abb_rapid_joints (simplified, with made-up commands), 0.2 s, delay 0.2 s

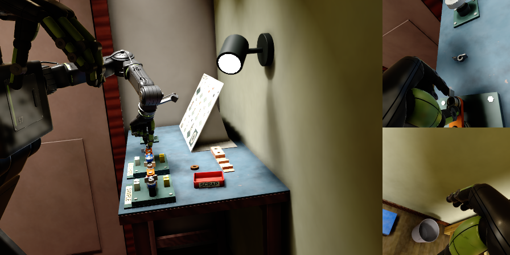R joints 130 74 -88 82 -90 96 -173, 441 -487 417, -1 0 -100, 100 0 -1, 96, tips 15 -12 123, 21 106 124, 4 106 125, -13 107 122, -28 104 102. L joints 98 41 -114 106 96 -107 -171, 387 273 81, 0 1 -100, 59 -81 0, 9, tips 16 -30 124, 15 -64 125, 7 -43 74, -10 -40 66, -22 -39 59. Torso joints 438. Base. Camera 663 -946 459, -8 96 -26, 99 7 -8
T_ROB_R: MoveAbsJ [130.3,74.2,-87.7,81.6,-89.9,96.0,-172.6], v10, fine, tool0;
T_ROB_R: g_MoveTo 96.0;
T_ROB_R: Set_thumb [14.9,-12.0,123.1];
T_ROB_R: Set_index [21.1,105.6,124.2];
T_ROB_R: Set_middle [3.9,106.3,125.3];
T_ROB_R: Set_ring [-12.5,106.7,121.6];
T_ROB_R: Set_little [-28.2,104.4,102.2];
T_ROB_L: MoveAbsJ [98.0,41.5,-113.8,105.6,96.0,-107.4,-171.2], v10, fine, tool0;
T_ROB_L: g_MoveTo 8.7;
T_ROB_L: Set_thumb [15.9,-30.1,124.0];
T_ROB_L: Set_index [15.0,-64.5,125.0];
T_ROB_L: Set_middle [6.6,-43.2,73.8];
T_ROB_L: Set_ring [-9.9,-40.0,65.6];
T_ROB_L: Set_little [-21.5,-39.2,59.1];
Set_torso [438.5];
Set_base [0.0,0.0,0.0];

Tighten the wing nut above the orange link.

T_ROB_R: MoveAbsJ [130.2,74.4,-87.7,81.9,-89.9,95.9,-172.5], v10, fine, tool0;
T_ROB_L: MoveAbsJ [97.7,41.8,-112.9,100.6,103.1,-107.3,-162.4], v100, fine, tool0;
T_ROB_L: g_MoveTo 10.1;
T_ROB_L: Set_thumb [15.4,-28.3,123.9];
T_ROB_L: Set_index [15.4,-65.8,124.9];
T_ROB_L: Set_middle [6.6,-43.3,73.7];
T_ROB_L: Set_ring [-9.8,-40.3,65.5];
T_ROB_L: Set_little [-21.0,-39.2,59.1];
Set_torso [440.0];
Set_base [-0.1,0.0,0.0];
